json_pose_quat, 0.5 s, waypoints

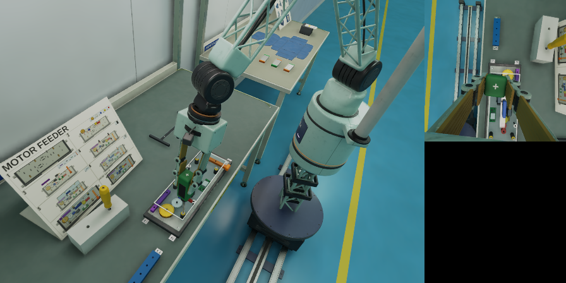R 614 591 1034, 9 20 -98, 91 -42 0, 41. Base. Camera 538 1105 1705, 2 -73 -68, -98 -15 13
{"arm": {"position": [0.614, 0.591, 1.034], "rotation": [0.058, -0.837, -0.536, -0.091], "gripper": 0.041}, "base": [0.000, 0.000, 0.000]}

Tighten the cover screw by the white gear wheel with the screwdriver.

{"arm": {"position": [0.613, 0.592, 1.036], "rotation": [0.052, -0.842, -0.530, -0.089], "gripper": 0.030}, "base": [0.000, 0.000, -0.001]}
